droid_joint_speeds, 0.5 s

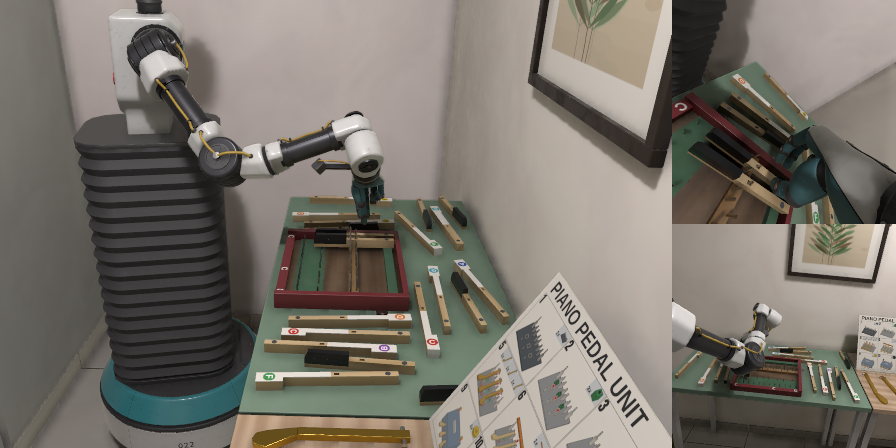R joints 32 41 77 75 -99 -80, 494 -413 94, 13 -1 -99, 19 98 2, 20, tips 15 29 124, 24 64 125, 6 64 125, -10 41 65, -21 40 59. Torso joints 354. Base. Camera 176 -1667 665, 18 89 -42, 98 -19 2

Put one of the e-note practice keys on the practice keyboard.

[-0.31, -0.28, 0.64, -0.08, -0.14, 0.45, 0.82, 0.000, 0.006, 0.000, 0.000, -0.002, 0.000, 0.000, -0.002, 0.000, 0.000, -0.002, 0.001, 0.000, 0.000, 0.000, 0.000, 0.000, 0.000, 0.000]
